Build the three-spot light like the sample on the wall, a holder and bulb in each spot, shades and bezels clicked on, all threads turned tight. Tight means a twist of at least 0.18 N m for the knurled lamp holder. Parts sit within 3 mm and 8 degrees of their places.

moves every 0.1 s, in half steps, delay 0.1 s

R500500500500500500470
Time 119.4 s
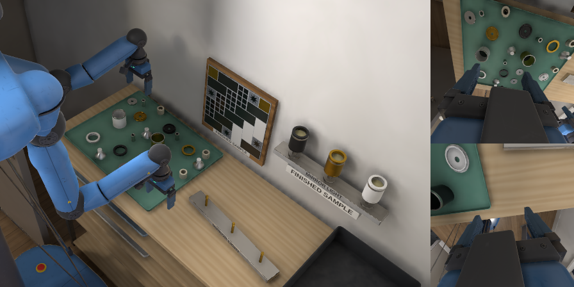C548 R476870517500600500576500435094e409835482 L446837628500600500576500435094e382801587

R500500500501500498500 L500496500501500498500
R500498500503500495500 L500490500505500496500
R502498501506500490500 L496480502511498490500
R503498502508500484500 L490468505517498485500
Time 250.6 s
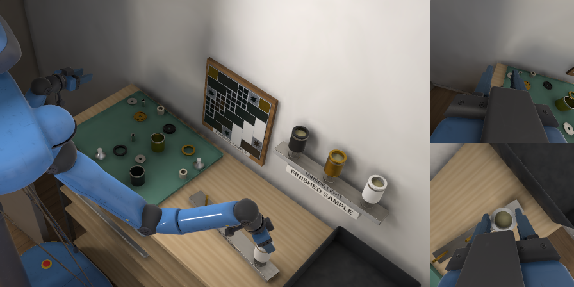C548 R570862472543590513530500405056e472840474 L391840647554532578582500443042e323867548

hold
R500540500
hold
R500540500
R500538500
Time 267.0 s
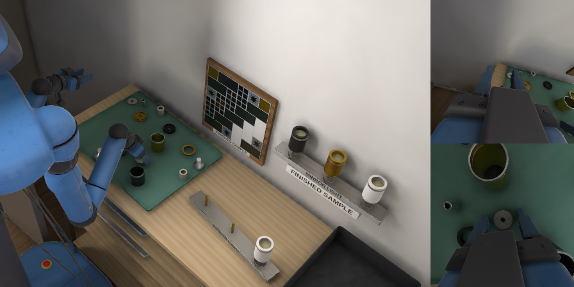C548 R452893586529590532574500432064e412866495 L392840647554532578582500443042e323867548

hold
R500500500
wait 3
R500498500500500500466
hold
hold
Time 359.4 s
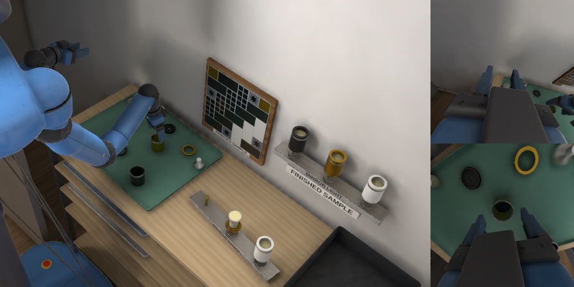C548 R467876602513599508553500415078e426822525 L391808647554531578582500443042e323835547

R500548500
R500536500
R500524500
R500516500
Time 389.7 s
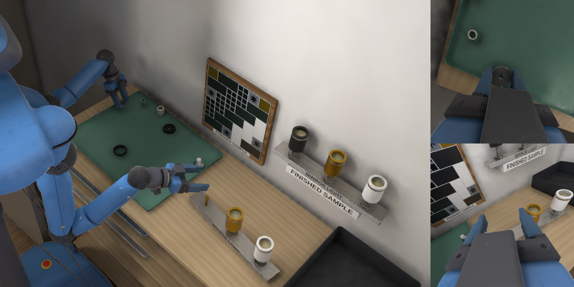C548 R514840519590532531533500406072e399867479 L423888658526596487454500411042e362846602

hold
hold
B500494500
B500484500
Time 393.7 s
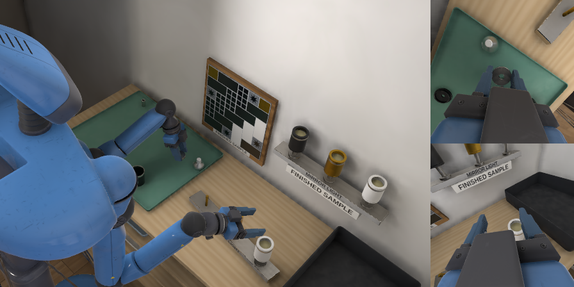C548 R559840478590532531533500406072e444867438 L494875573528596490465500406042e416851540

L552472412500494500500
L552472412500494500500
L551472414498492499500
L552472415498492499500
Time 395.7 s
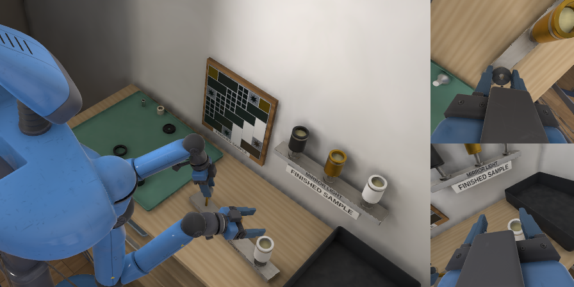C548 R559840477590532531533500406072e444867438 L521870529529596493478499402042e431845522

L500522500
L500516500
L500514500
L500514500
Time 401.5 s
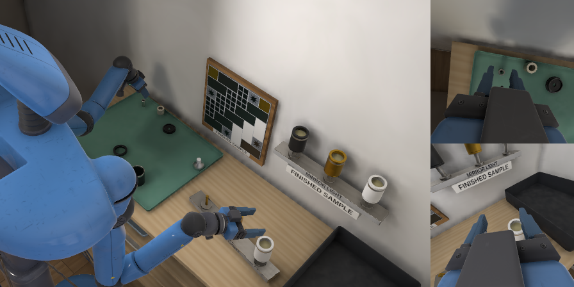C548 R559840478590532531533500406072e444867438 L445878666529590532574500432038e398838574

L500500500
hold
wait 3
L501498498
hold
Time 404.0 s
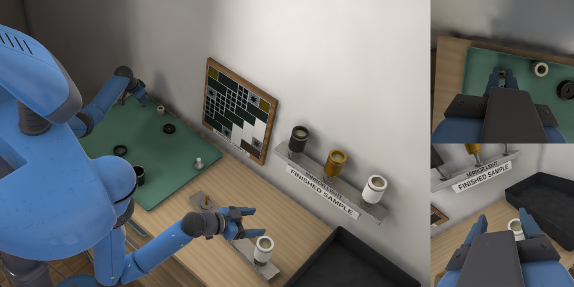C548 R559840477590532531533500406072e444867438 L446891666529590532573500432017e398839573

hold
hold
L501486498
L504472493500502500500
L515466474500504500500
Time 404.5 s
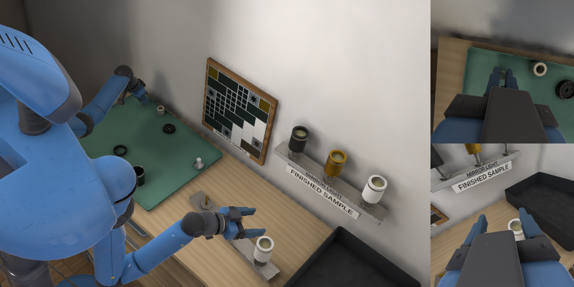C548 R559840478590532531533500406072e444867438 L446889666529590532573500432016e398839573

L527468451500506500500
L539474428500508500500
L550480411500510500500
L554484401500512500500
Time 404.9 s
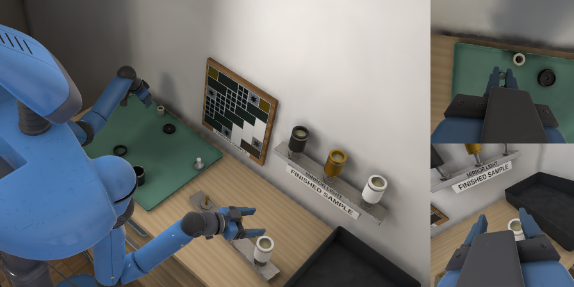C548 R559840478590532531533500406072e444867438 L453882653531590531570500428016e399844567

L554484401500512500500
L555484403498510499500
L555486403498510499500
L555486403500512500500
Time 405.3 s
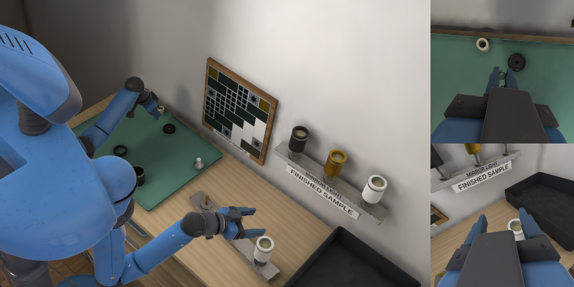C548 R559840477590532531533500406072e444867438 L464879632534590528564500423016e401852555

L555486403500512500500
L555484400498512499500
L554484401498510499500
L554484401499510502500
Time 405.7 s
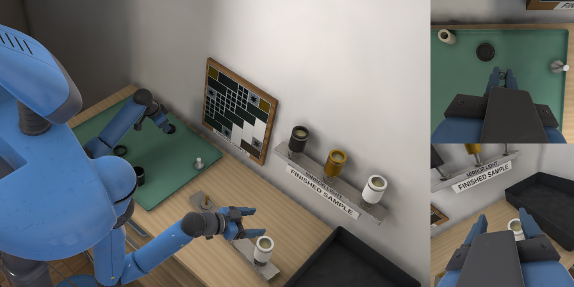C548 R559840477590532531533500406072e444867438 L476875610536590525557500418016e403856545

L555484403500512500500
L555486403500512500500
L554486401498510499500
L554484401498510499500
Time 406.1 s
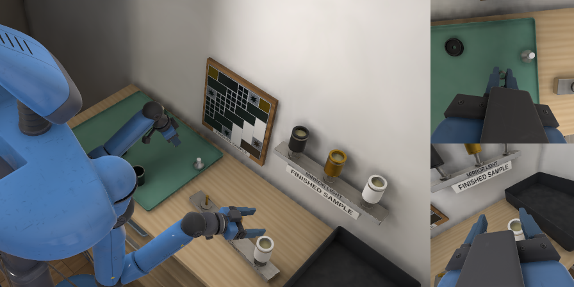C548 R559840477590532531533500406072e444867438 L488872588537590522550501413016e407857537

L553484403500512500500
L555484403500512500500
L555484403500510500500
L554484401498510499500
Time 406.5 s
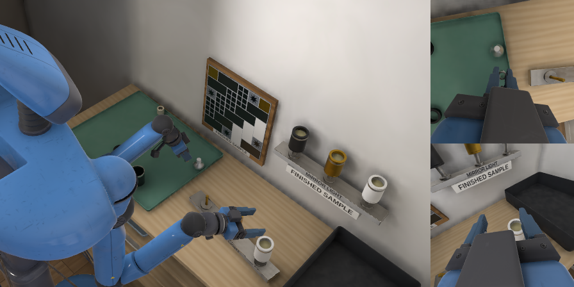C548 R559840477590532531533500406072e444867438 L500869566539590519543501410016e412856530

L554484401498512499500
L554484401500512500500
L553484403500510500500
L547490412500510500500
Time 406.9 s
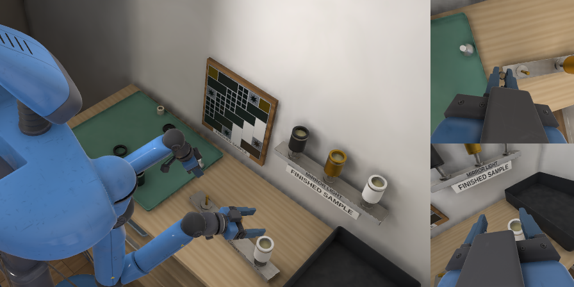C548 R559840477590532531533500406072e444867438 L512865544541590516535501407016e419854523

L542494423498510499500
L529504447498506499500
L515514474
L504512491500502500500
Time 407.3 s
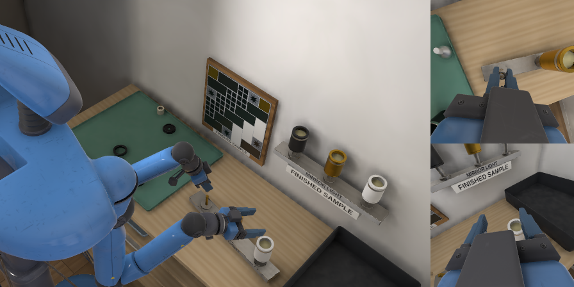C548 R559840477590532531533500406072e444867438 L520866529541590514530500405016e425850517

hold
hold
L500498500
hold
hold
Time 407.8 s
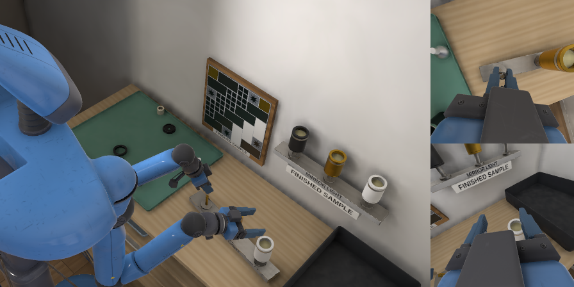C548 R559840477590532531533500406072e444867438 L520866529542590513530500405016e425851516

L502506501
L501510503
L499512502
L500514500
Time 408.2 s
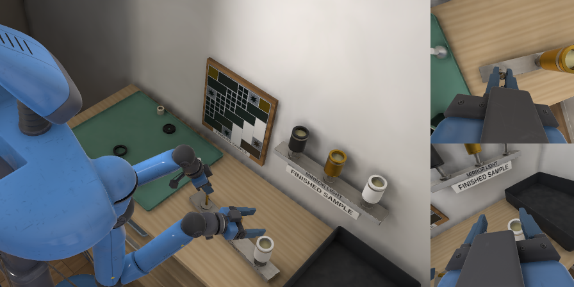C548 R559840477590532531533500406072e444867438 L520868529542590513530500405016e425851516

L500514500
L500514500
L500514500
L500512500
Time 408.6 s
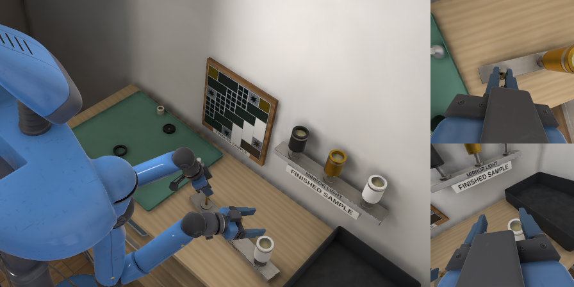C548 R559840477590532531533500406072e444867438 L520871529541590513530500405016e423851516

L500508500
hold
hold
hold
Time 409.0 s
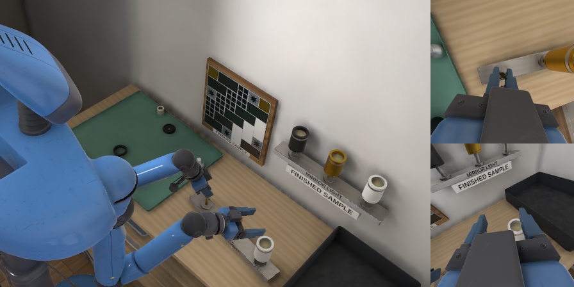C548 R559840477590532531533500406072e444867438 L520873529541590513530500405016e423852516

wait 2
L500512500
L500526500
L500542500
L500548500
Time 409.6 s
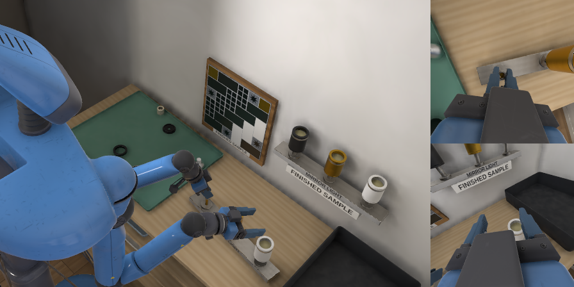C548 R559840477590532531533500406072e444867438 L520875529542590513530500405016e422852516

L500540500
L500524500500500500516
L498512499
hold
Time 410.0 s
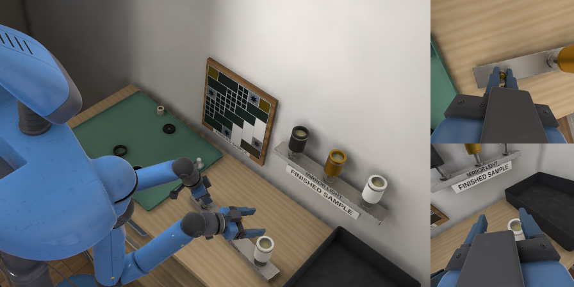C548 R559840477590532531533500406072e444867438 L520884529541590513530500405016e420854516

hold
hold
hold
hold
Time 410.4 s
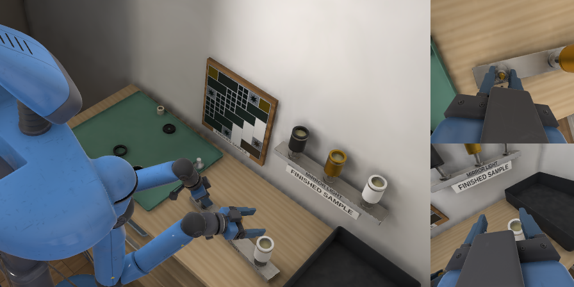C548 R559840477590532531533500406072e444867438 L520884529541590513530500405032e419854516

hold
L500486500
L500472500
L501454503
L498446506
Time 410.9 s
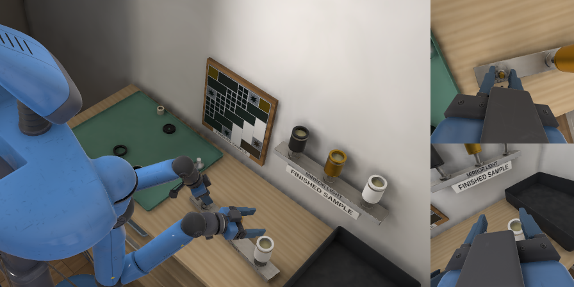C548 R559840477590532531533500406072e444867438 L520880529541590513530500405032e420854516

L491454521499500502500
L482472539
L473490564499500502500
L466504583500500504540
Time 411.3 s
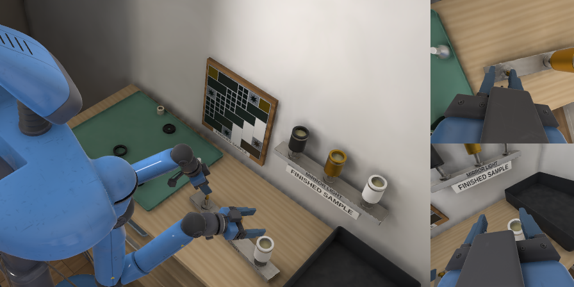C548 R559840477590532531533500406072e444867438 L518872535541590513530500404032e422852518

L461510594500500504540
L460510596498500503540
L460510596498500503540
L460510596500500504500
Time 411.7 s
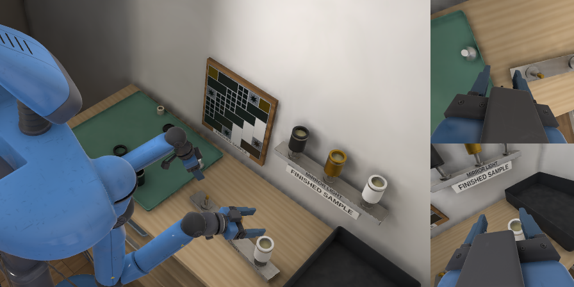C548 R559840478590532531533500406072e444867438 L509874556538592512530500404059e418854526

L459510597500500504500
L461510598500500504500
L461512598500498504500
L460510596500500504500
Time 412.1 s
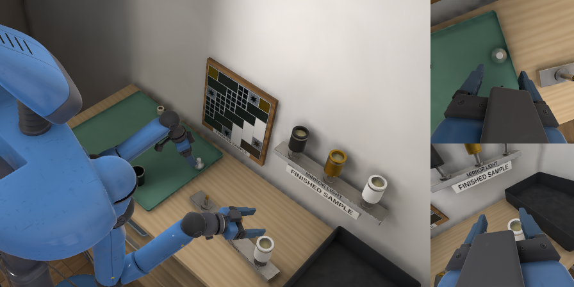C548 R559840477590532531533500406072e444867438 L501876578535593511529500404078e416853535

L460510596500500504500
L460510596
L460510596500500504500
L460510596
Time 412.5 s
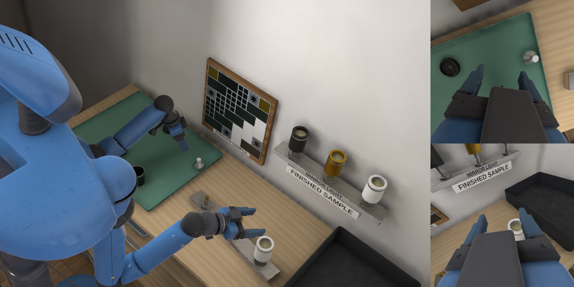C548 R559840477590532531533500406072e444867438 L492879599533594510529500404078e414850545

L462508597500498504500
L460510596
L463508588501500503500
L467508577500500504500
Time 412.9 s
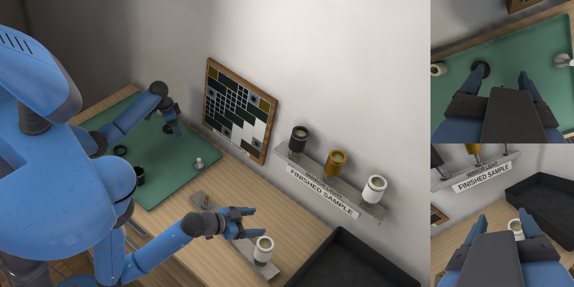C548 R559840478590532531533500406072e444867438 L484881620530595509530500405078e414845556

L476504556
L486502534
L494500513
L498500503
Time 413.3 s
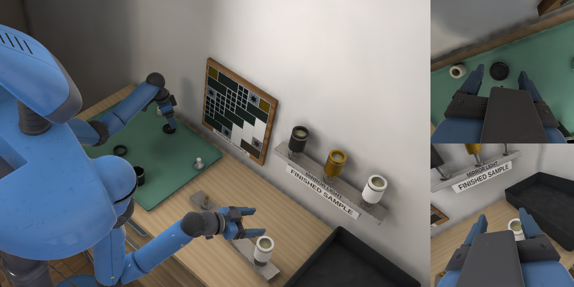C548 R559840478590532531533500406072e444867438 L479882631528596509530500405078e414839564

hold
hold
L500514500
L497530501
L497544501
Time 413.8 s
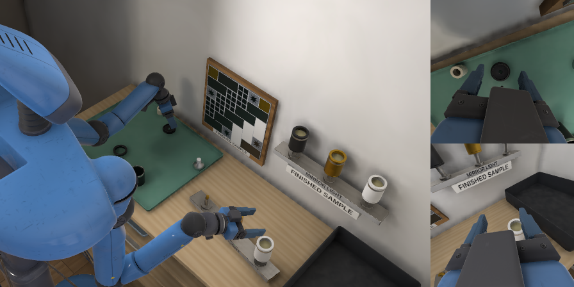C548 R559840477590532531533500406072e444867438 L479884631528595509530500405078e413839564

L497550501
L498542499
L500526500
L500510500
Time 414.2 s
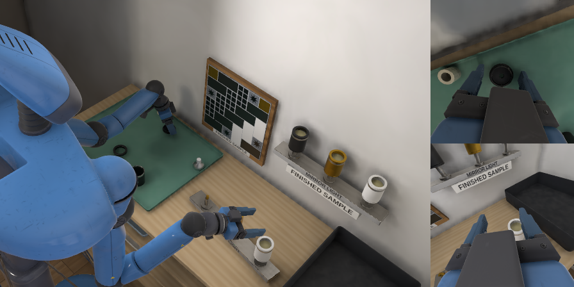C548 R559840478590532531533500406072e444867438 L479893631528596509530500405078e413840563

hold
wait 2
L500500500500500500465
hold
hold
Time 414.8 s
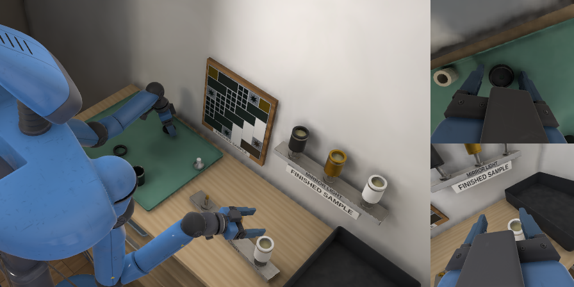C548 R559840477590532531533500406072e444867438 L479895631528596509530500405078e413840563

hold
hold
hold
hold
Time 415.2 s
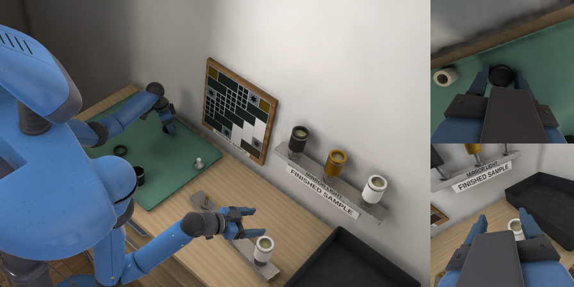C548 R559840477590532531533500406072e444867438 L479895631528596509530500405057e413840563

hold
L501486498
L503472492
L511464472
L521462449
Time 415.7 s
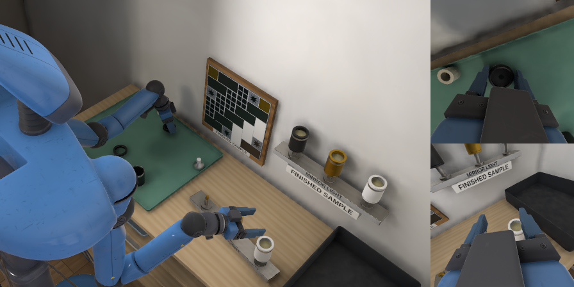C548 R559840478590532531533500406072e444867438 L479891630528595509530500405057e413841563

L532466428
L538474411
L542476401
L542476401
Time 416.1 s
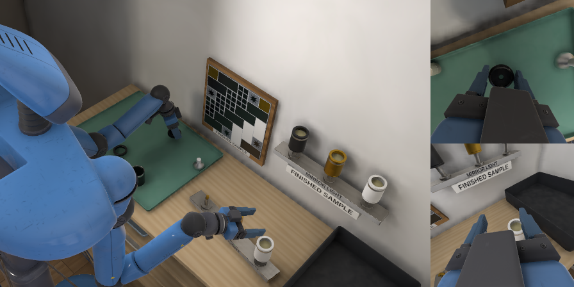C548 R559840477590532531533500406072e444867438 L486884613528595510530501405057e414846555

L542478401
L541478403
L543478404
L542478401
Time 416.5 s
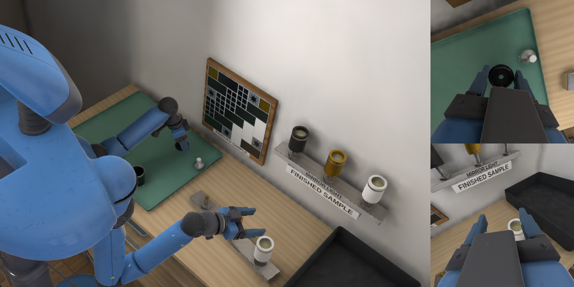C548 R559840478590532531533500406072e444867438 L496879591528595509530501405057e416849544

L542476401
L544476402
L543478404
L542476401
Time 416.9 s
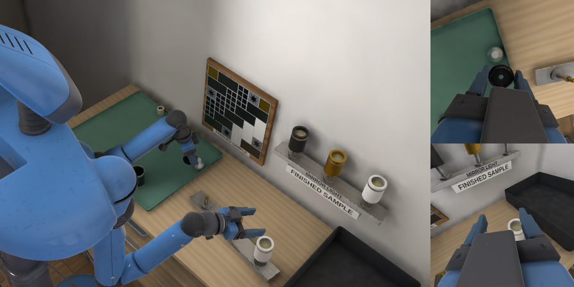C548 R559840477590532531533500406072e444867438 L505874570528596509530501405057e421850535

L542476401
L543478404
L538484411
L534488422
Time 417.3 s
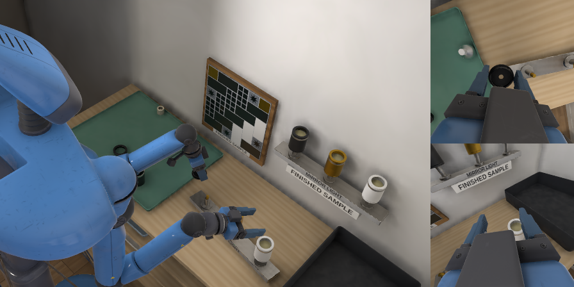C548 R559840477590532531533500406072e444867438 L514869548528595509530501405057e426848527

L522502447
L511512472
L504510491
hold
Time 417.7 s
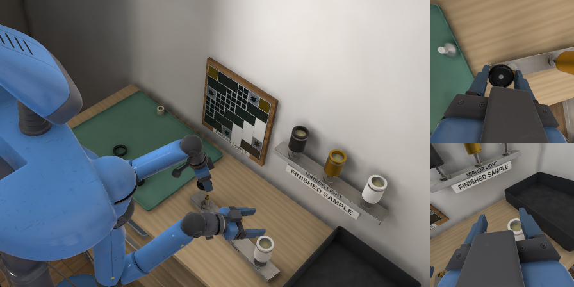C548 R559840477590532531533500406072e444867438 L518870538528596509530500405057e429847522

hold
hold
L504500491
L509502479
